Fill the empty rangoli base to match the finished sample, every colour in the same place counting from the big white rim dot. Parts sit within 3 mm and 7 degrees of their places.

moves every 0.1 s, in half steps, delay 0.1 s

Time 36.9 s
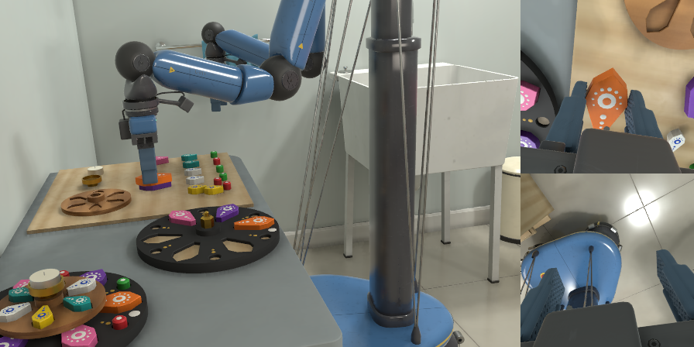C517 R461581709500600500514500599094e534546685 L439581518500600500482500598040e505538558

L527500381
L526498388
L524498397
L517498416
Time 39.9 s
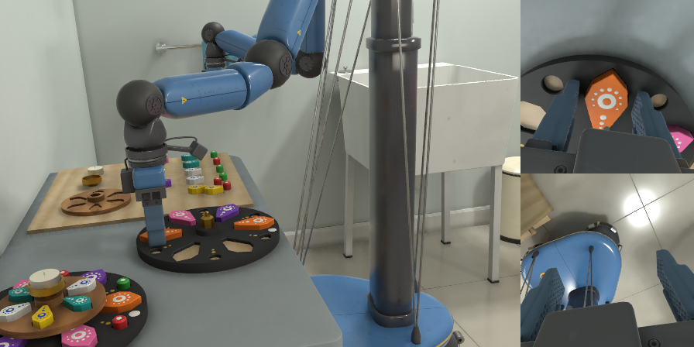C517 R461581709500600500514500599094e534546685 L448593479500600500482500598054e500529539

L501466502
L497454512
L494452529
L489470552
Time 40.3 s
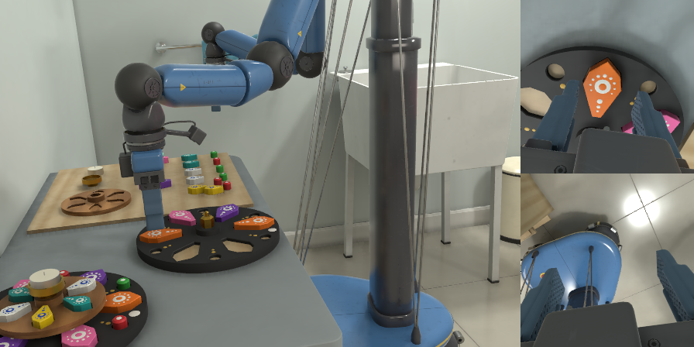C517 R461581709500600500514500599094e534546685 L447584482500600500482500598054e501531541

L485490574
L481500594
L479500603
L478500606
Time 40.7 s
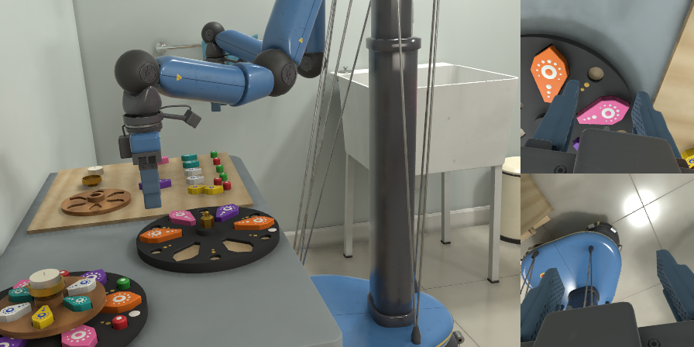C517 R461581709500600500514500599094e534546685 L443583502500600500482500598054e504536552

L478500606
L479502608
L480502607
L478500606
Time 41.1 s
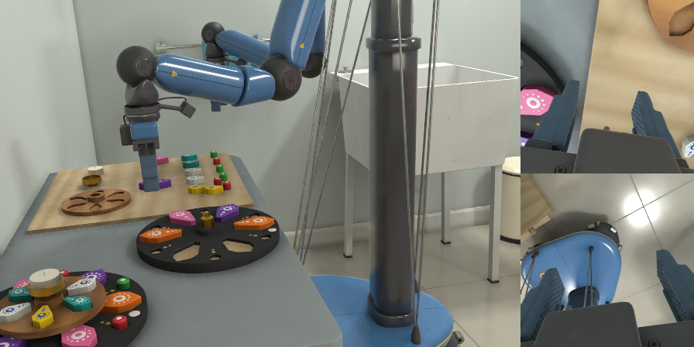C517 R461581709500600500514500599094e534546685 L438583525500600500482501598054e507540563

L478500606
L480502601
L482508591
L485518574
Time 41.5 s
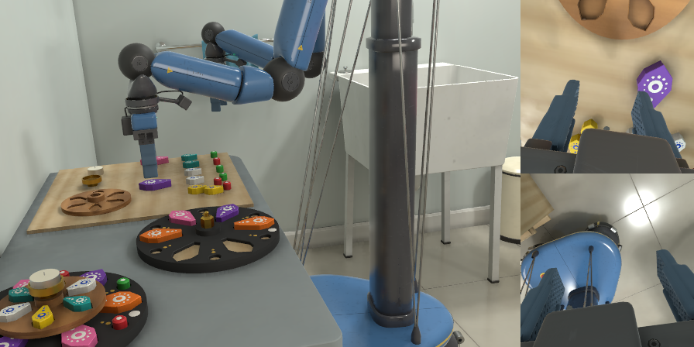C517 R461581709500600500514500599094e534546685 L434584547500600499482501598054e509541570

L488526557
L491524537
L495518522
L498508510
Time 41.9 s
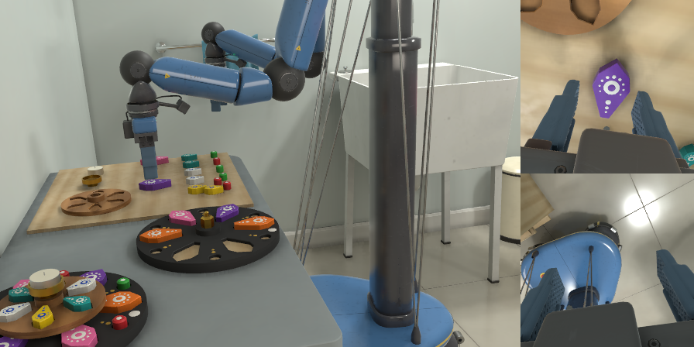C517 R461581709500600500514500599094e534546685 L432589556500600500482500598054e509542572

hold
hold
hold
L500514500
L502526499
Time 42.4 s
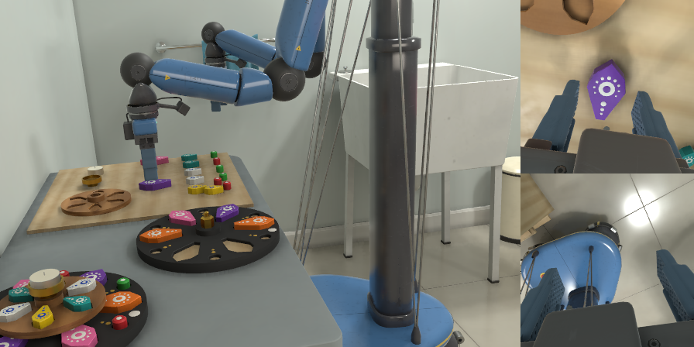C517 R461581709500600500514500599094e534546685 L432589557500600500482500598054e509542572

L502526499
L500518500
hold
L500502500
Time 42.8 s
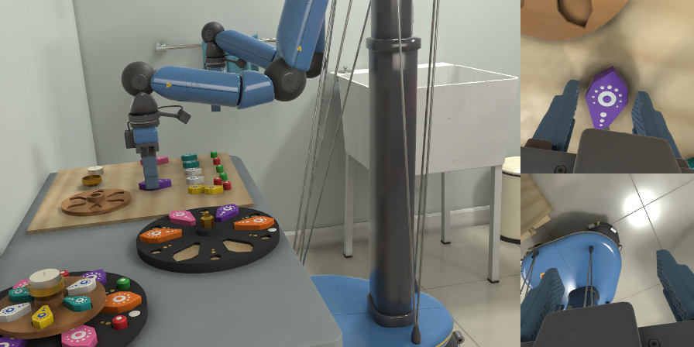C517 R461581709500600500514500599094e534546685 L432594557500600500482500598054e510542572

hold
hold
L500498500500500500478
hold
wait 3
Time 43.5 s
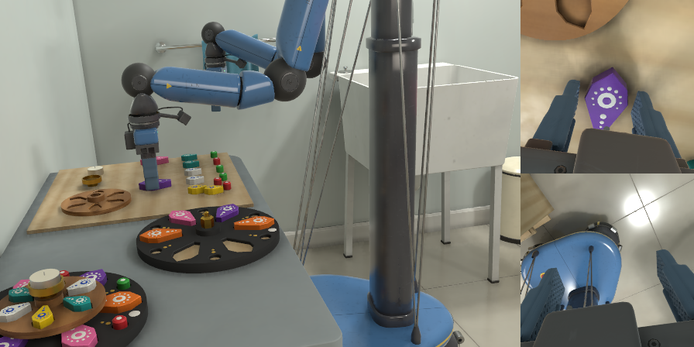C517 R461581709500600500514500599094e534546685 L432594557500600500482500598042e510542572

hold
L500496500
L502480499
L501462497
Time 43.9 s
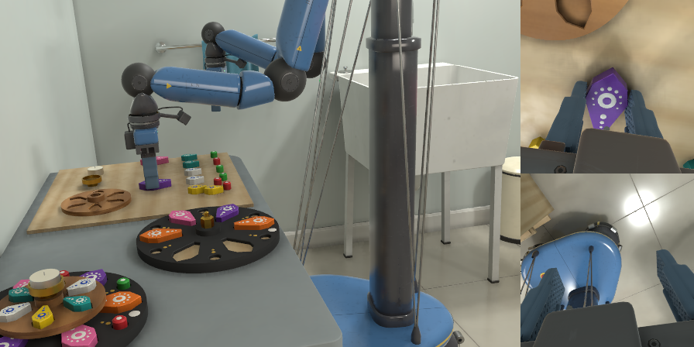C517 R461581709500600500514500599094e534546685 L432593557500600500482500598040e510542572

L505452487500496500500
L509450469500490500500
L518460445500482500500
L525476423500476500500
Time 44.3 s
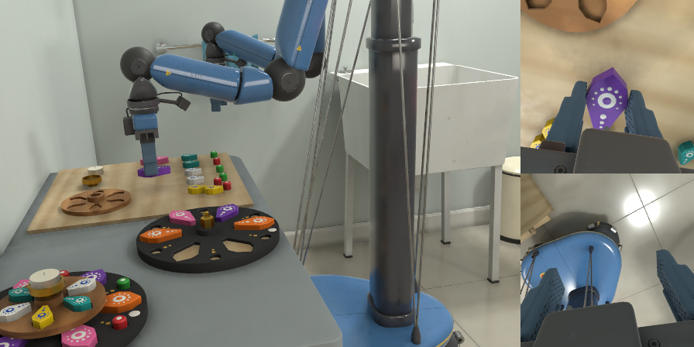C517 R461581709500600500514500599094e534546685 L433583552500600500477500597040e509541570

L531488403500470500500
L536496390499464498500
L537500387499464498500
L537500387497464499500
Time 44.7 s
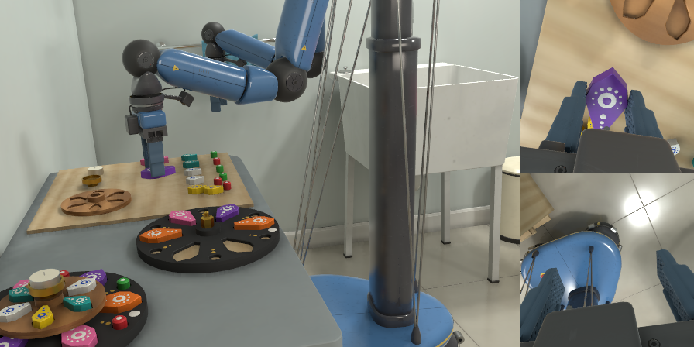C517 R461581709500600500514500599094e534546685 L440581530500600501454499589040e509541564

L537500389498464501500
L537498387498464501500
L537500387499464498500
L537500387499464498500
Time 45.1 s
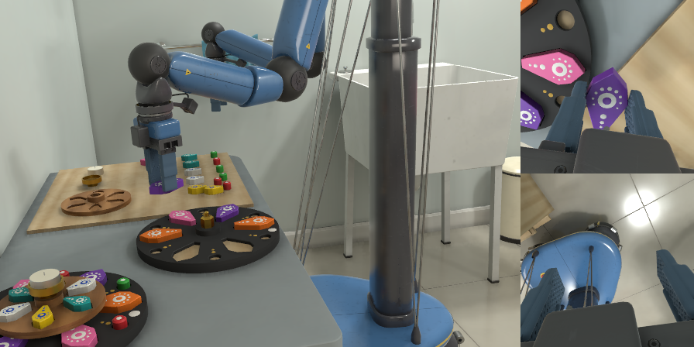C517 R461581709500600500514500599094e534546685 L448581505500600500432500573040e508538554

L537500387498464501500
L535498388498464501500
L534498395499466498500
L532498405499468498500
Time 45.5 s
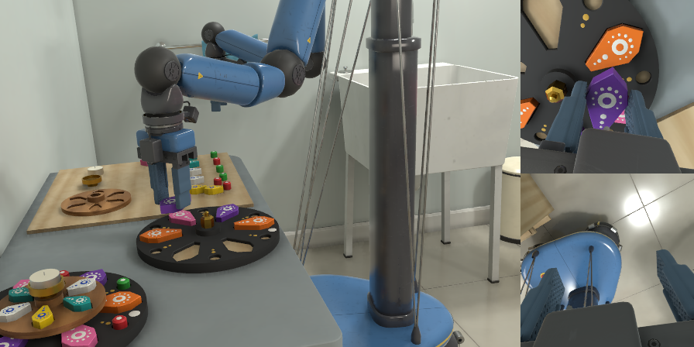C517 R461581709500600500514500599094e534546685 L456581480500600501415500552040e506532540

L524498422498474501500
L520498439498482501500
L512498461498488501500
L507498477498492501500
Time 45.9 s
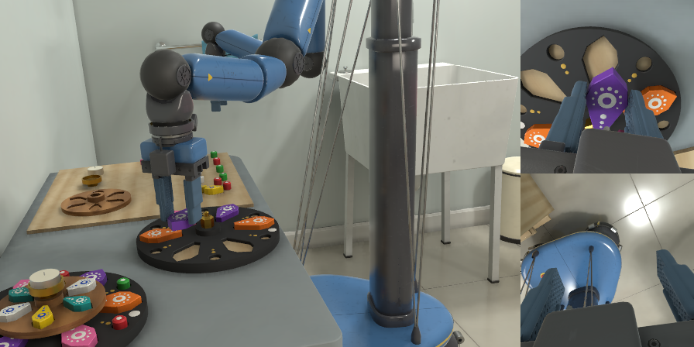C517 R461581709500600500514500599094e534546685 L462581465500600501407500536040e505527531

L504498489
L501500497
hold
hold
L498516501
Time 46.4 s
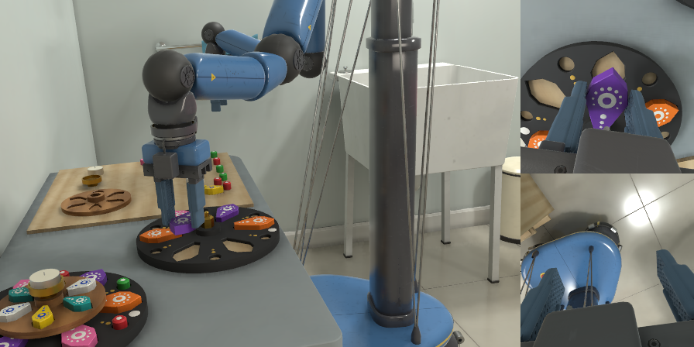C517 R461581709500600500514500599094e534546685 L462581462500600500406500534040e505526530

L497532499
L497536499
L497534499
L500530500
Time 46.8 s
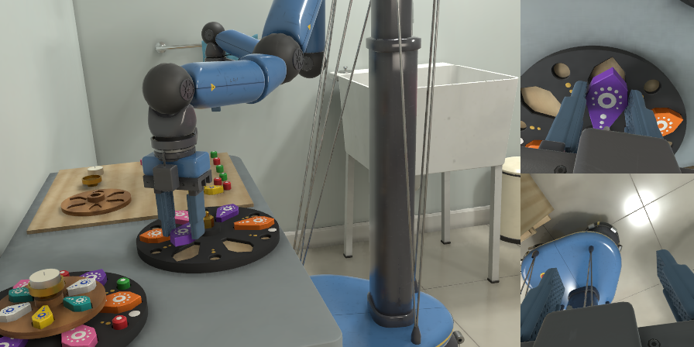C517 R461581709500600500514500599094e534546685 L462588462500600500406500534040e505526530

L501522502
L501516502
L500514500
L500508500
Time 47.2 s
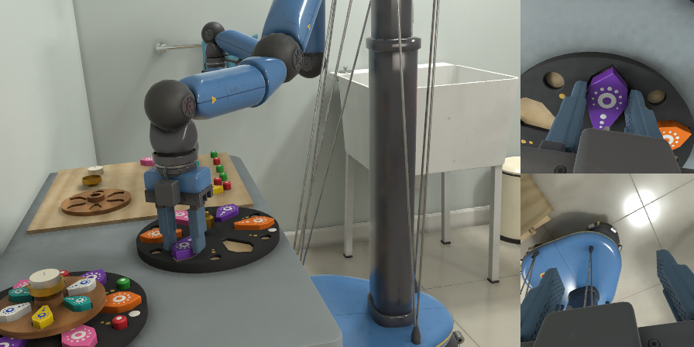C517 R461581709500600500514500599094e534546685 L462593462500600500406500534040e504525529

hold
hold
L500502500500500500513
hold
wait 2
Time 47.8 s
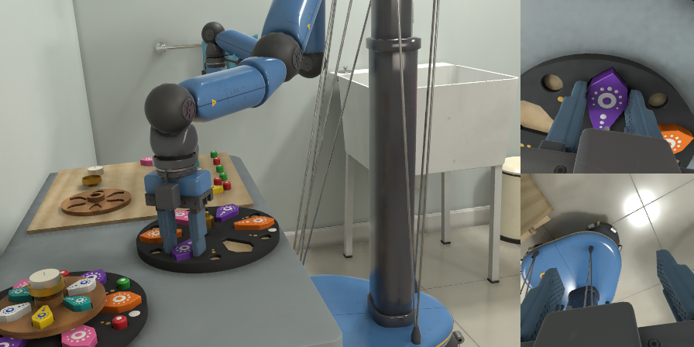C517 R461581709500600500514500599094e534546685 L462593462500600500406500534047e504525529

hold
hold
L500488500
L500472500
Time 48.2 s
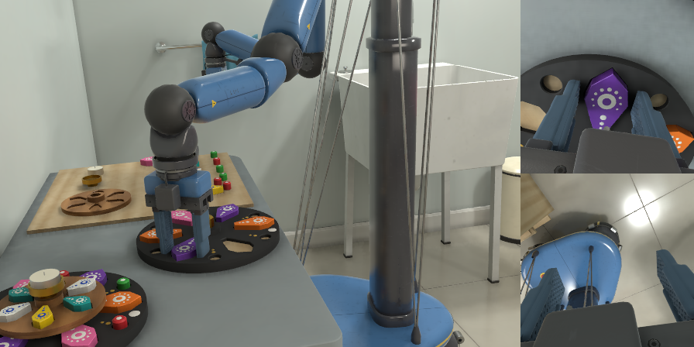C517 R461581709500600500514500599094e534546685 L462593462500600500406500534053e504525529

L499458507
L495450522500504500500
L488460544500510500500
L481480567502514499500
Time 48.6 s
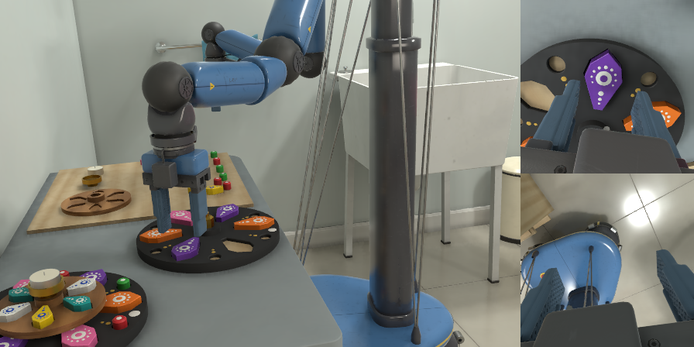C517 R461581709500600500514500599094e534546685 L460583467499600499407500537053e505528534

L476496589502518499500
L472500604500522500500
L470500612500524500500
L471500614502524499500
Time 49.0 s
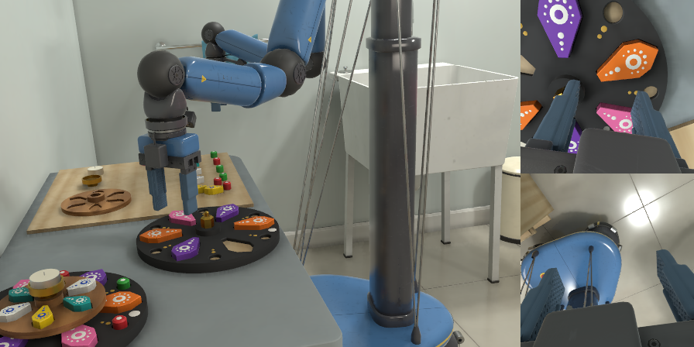C517 R461581709500600500514500599094e534546685 L454583489500600499414500551053e508536548

L471502614502524499500
L471502614500522500500
L468500613502522499500
L468500613502524499500
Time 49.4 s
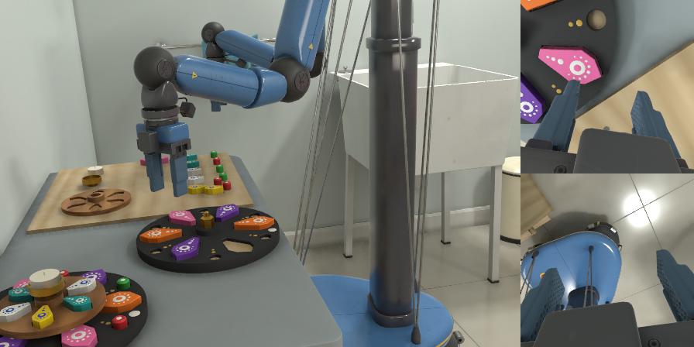C517 R461581709500600500514500599094e534546685 L448583514500600500424501565053e511541560

L468500613500524500500
L471502614503524501500
L471500614503524501500
L468500613500524500500
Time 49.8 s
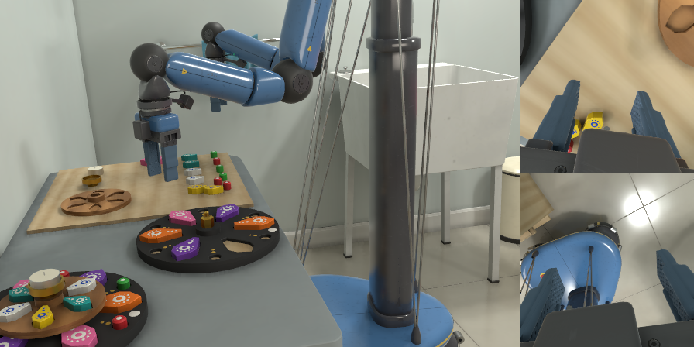C517 R461581709500600500514500599094e534546685 L441583539500600500438500578053e513542569

L468500613500524500500
L468500613503524501500
L468500613503524501500
L468500613502524499500
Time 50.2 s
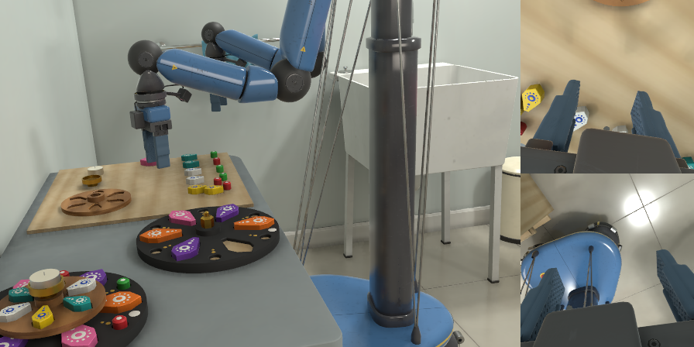C517 R461581709500600500514500599094e534546685 L434583564500600499453500588053e511542574

L469500615502524499500
L466500614501522502500
L469502610501522502500
L470504603502522499500
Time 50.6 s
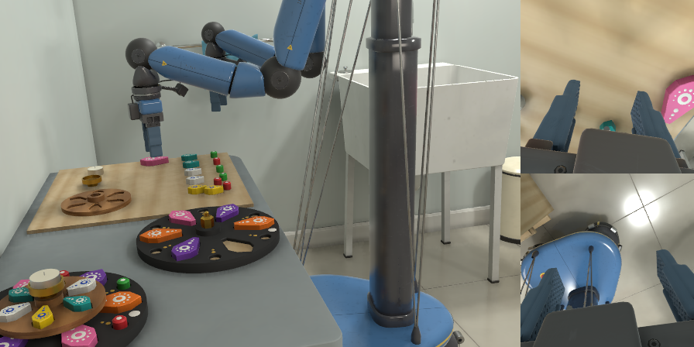C517 R461581709500600500514500599094e534546685 L428583589500600499469501595053e506541581

L474510590502520499500
L479520572503514501500
L484526550501510502500
L491522531501506502500
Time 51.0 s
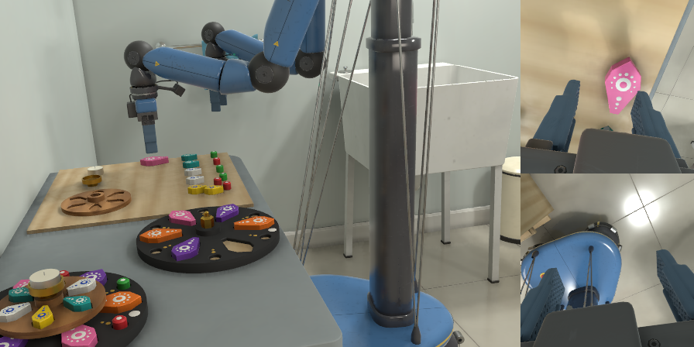C517 R461581709500600500514500599094e534546685 L423587605500600499481501598053e500538586

L494512516
L498504505502502499500
hold
L500500500500500500500
